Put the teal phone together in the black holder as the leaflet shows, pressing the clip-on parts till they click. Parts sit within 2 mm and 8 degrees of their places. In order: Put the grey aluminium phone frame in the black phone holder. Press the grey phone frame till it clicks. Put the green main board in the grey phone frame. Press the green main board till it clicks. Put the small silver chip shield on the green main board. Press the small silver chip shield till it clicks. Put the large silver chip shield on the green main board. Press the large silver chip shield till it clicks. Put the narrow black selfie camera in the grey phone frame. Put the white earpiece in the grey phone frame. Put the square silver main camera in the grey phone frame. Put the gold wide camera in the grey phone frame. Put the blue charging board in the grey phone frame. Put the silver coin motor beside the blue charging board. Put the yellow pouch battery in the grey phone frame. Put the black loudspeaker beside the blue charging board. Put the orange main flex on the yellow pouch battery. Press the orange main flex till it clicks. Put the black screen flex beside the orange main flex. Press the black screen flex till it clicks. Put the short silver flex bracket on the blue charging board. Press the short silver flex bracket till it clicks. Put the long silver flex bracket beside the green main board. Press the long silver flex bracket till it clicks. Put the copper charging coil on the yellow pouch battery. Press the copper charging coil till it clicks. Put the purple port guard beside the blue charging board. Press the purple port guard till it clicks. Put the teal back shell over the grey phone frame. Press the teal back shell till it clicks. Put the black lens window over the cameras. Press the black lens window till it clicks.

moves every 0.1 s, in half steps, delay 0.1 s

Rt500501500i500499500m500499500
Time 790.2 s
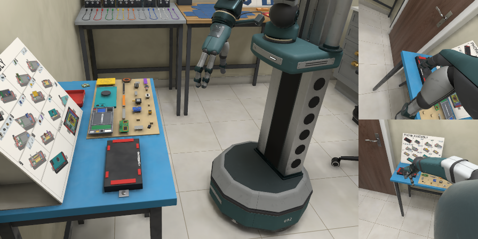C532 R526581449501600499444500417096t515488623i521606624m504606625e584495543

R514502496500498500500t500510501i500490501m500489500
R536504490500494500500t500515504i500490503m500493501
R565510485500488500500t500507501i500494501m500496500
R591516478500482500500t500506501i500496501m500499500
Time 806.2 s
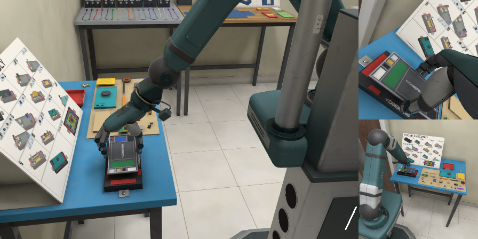C532 R466619412500600501401500484068t515505624i521588626m504588625e551500429

R501518498
R501518498498502499500
R502512501
hold
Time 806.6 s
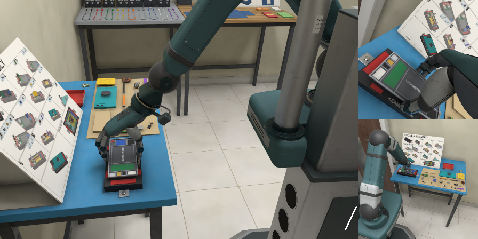C532 R466622412501600500401501485068t515505624i521588626m504588625e550502428

hold
hold
R500502500
R499506502
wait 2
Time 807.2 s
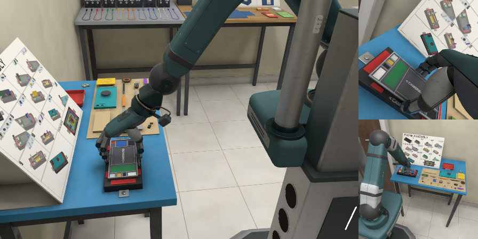C532 R466623412500600500401500485068t515505624i521588626m504588625e549502428

R502502501500500500500
hold
hold
Rt501506500i500497500m500497500
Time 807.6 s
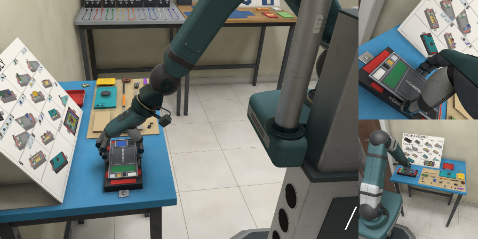C532 R466623412500600500401500485068t515505624i521588626m504588625e549502428

Rt500502500i500499500m500499500
Rt500499500i500501500m500501500
Rt500497500i500503500m500503500
R500502500t500495500i500505500m500505500
Rm500505500
hold
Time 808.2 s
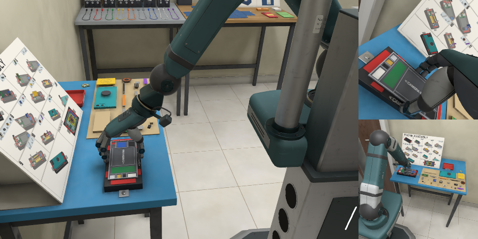C532 R466623412500600500401500485074t515501624i521591626m504590625e549502428

Rm500504500
Rm500504501
hold
hold
Rm500499500
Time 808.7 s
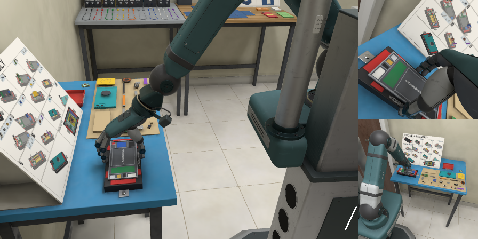C532 R466624412500600500401500485081t515498624i521593626m504596626e549502428

hold
R502498501
R512486502
R527474502
R549480505t500501500i500501500
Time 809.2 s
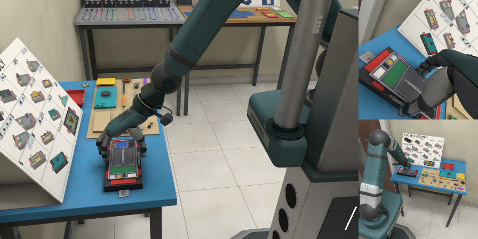C532 R468622413500600500401500485080t515498624i521593626m504595625e550501429

R561496506
R547510504
R522518503
R508522500
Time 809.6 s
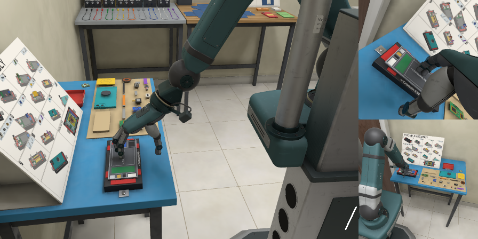C532 R478621413500600500401500485080t515499624i521594626m504594625e556497429

R504520501
R506522500
R506526500
R506530500
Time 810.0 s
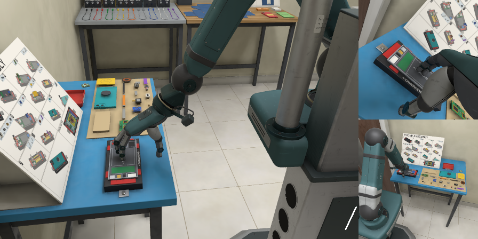C532 R478623414497600500401497485080t515499624i521594626m504595624e555497429

R506534500
R506536500m500499502
R506538500502500488500
Rm500498503
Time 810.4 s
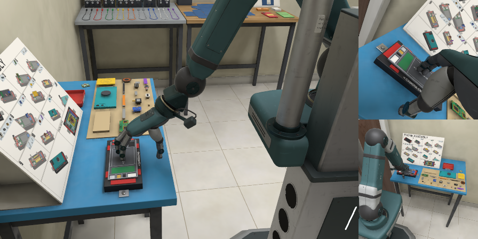C532 R478624414494600499401494485080t515499624i521595625m504595624e554498429

R506534500
R503524499
R500514500
R498502499m499497503
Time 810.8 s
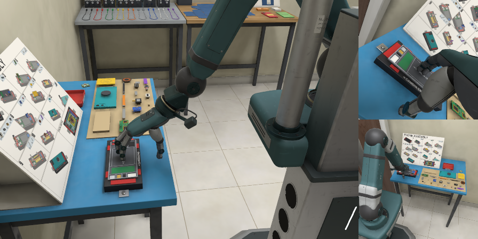C532 R478623414494600499401494484080t515499624i521594625m504595624e554498429

R499490497m499498503
R499470497
R499454497
R501464498m500501499
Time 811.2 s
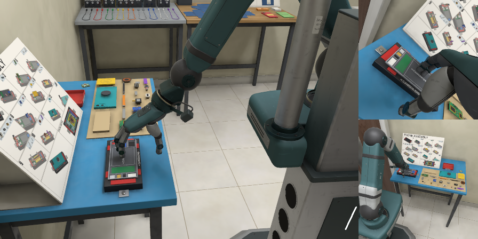C532 R478619413499600500401499485079t515499624i521594626m504593627e557496429

R500486500m500501498
hold
R500500500
hold
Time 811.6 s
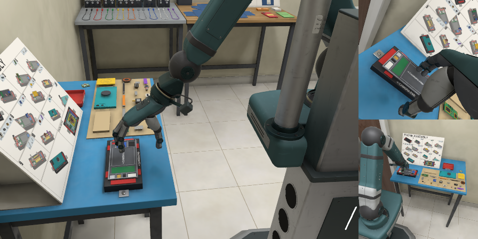C532 R478616413500600500401500485079t515499624i521594626m504594626e560494430

hold
R500496500
hold
R500516500
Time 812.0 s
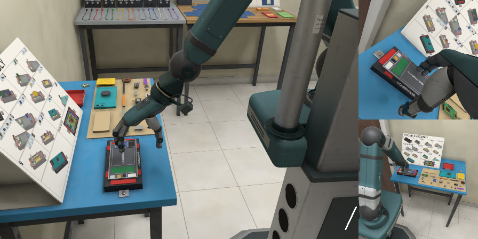C532 R478615413500600500401500485079t515499624i521594626m504594625e560494430

R500540500
R500540500
R500528500
R504520499
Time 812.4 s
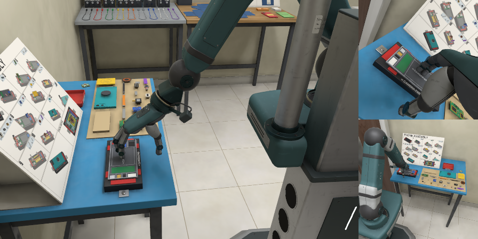C532 R478622413500600500401500485079t515499624i521594626m504594625e556496429

R504518499
R506524500
R506530500m501501501
R508534500
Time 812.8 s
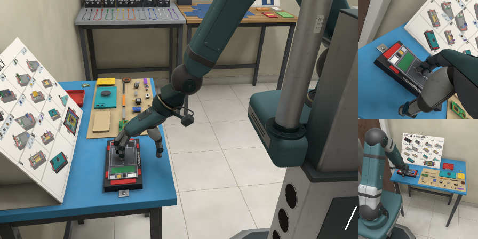C532 R478623413497600500401497485080t515499624i521594625m504594624e554498429

R506536500m501500502
R506538500
R506540500
R506540500m501500503
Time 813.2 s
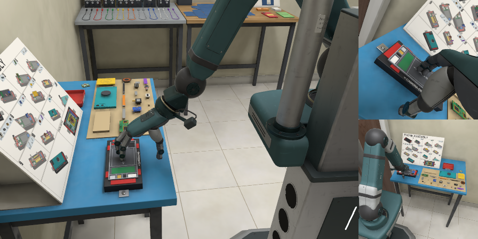C532 R478624413494600499401493485080t515499624i521595625m504595624e554498429

R506538500
R503526499
R501512498
R499500497m500499504
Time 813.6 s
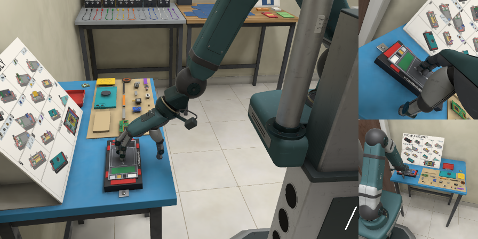C532 R478624414494600499401494485080t515499624i522595625m504595624e554498429

R497486497
R499466497
R499450497m500500499
R501462498m500500498
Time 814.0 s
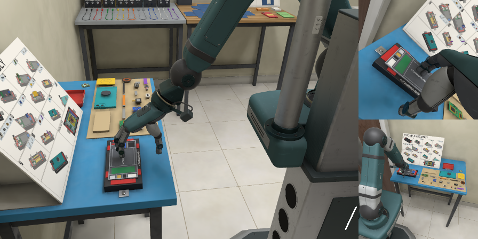C532 R478619413499600500401499485080t515499624i521594626m504594628e557496429

hold
hold
hold
hold
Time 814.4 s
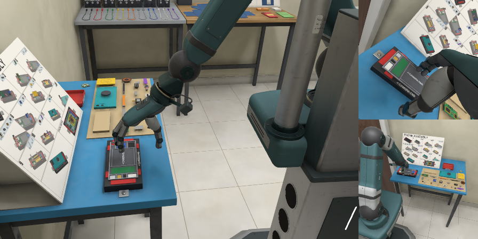C532 R478615413500600500401500485079t515499624i521594626m504594626e560494430

Rt500499500i499502500m500494499
Rt500495500i497506500m500476491
Rt500491500i495509499m501455470
Rt500490499i495508498m502459455
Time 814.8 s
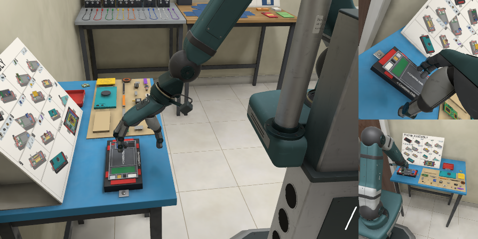C532 R478615413500600500401500485076t515496624i519599626m504577620e560494430

Rm502477461
Ri499502499
Rm500499492
hold
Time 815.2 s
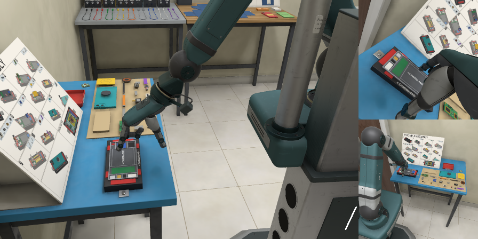C532 R478615413500600500401500485070t515488623i515602625m506544576e560494430

Rt501505502i500494501
R496502499496506501500t501515501i500487501
R489502496489514501500t500511501
R481504494483522501500t500510499i500495498
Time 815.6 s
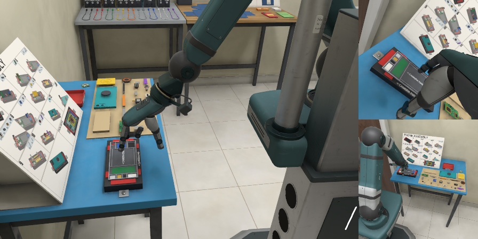C532 R477616413500600498401500488055t516498625i515592627m506544574e560494430

R477506493478528504500t500507495i500493489
R473508492474532504500t500510489i500489483
R471508491472534504500t501512483i501490484
R471510491470534503500t500510486i501491491
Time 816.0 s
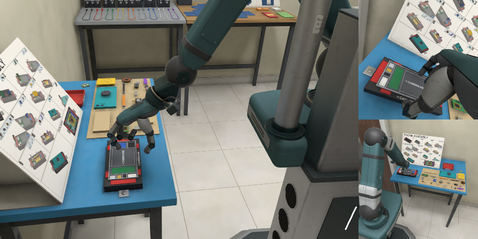C532 R472617411496598481400497509036t516510617i515579613m506544574e557496429

R471508491470532503500t500510492i500497497
R475508492476528503500t500503498i501496500
R483506495480520502500i500499500
R492502498489512501500t500502499i500496499m500500499
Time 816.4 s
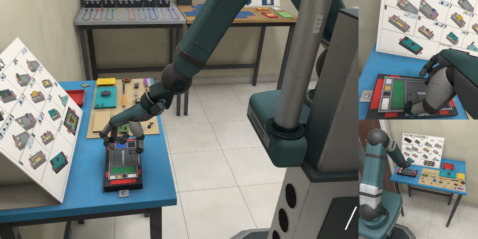C532 R466618408488593464405500531024t516519607i517573608m506544574e552499429

R498500499t500503500i500499500m500500501
Rt500504499i501495499m500500499
Rt501501500i500500501m500500501
hold
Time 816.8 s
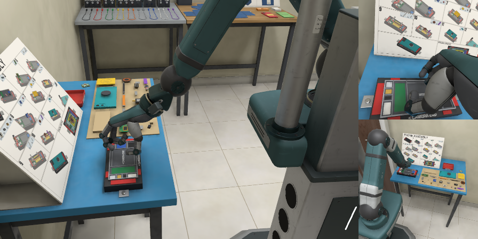C532 R465619408487591462406500534019t516522606i517570607m506544574e551500429

B507500500
Ri500501500 B519500500
B532500500
B544500499
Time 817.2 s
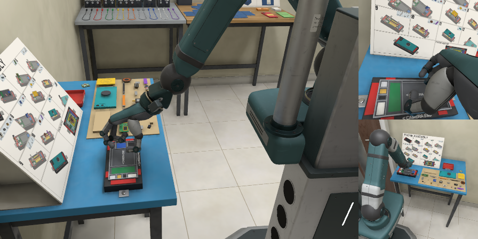C532 R465619412487592462406500534020t517522606i517571608m506544575e551500432

B554500498
B560500498
R499500502 B563500498
B564500498
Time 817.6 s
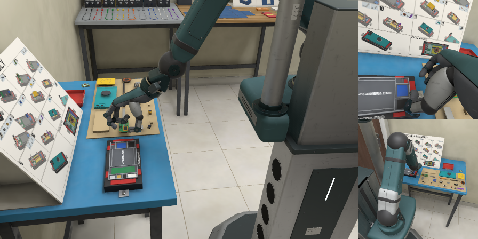C532 R463619436486591462406500534020t517522606i517571608m506544575e549500454

B561500499
B555500499
B546500499
B535500499
